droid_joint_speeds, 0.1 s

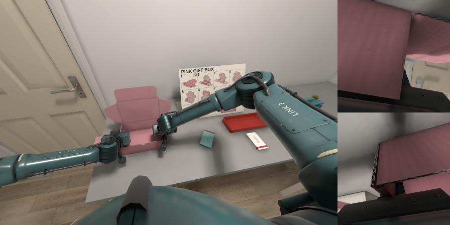R joints 86 18 -123 93 48 -56 100, 524 -70 22, 50 0 -87, 2 100 1, 9. L joints 64 39 -104 105 -1 -65 101, 541 145 48, 83 -2 -56, 2 100 0, 16. Torso joints 474. Base. Head -11 43. Camera 110 -16 557, 72 -14 -68, -20 -98 0

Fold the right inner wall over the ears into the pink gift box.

[0.03, 0.01, 0.01, 0.02, 0.02, -0.01, -0.01, 1.00, 0.33, 0.13, 0.02, 0.35, 0.34, -0.16, -0.17, 0.85, -0.012, 0.000, 0.000, 0.00, 0.00, 0.00]
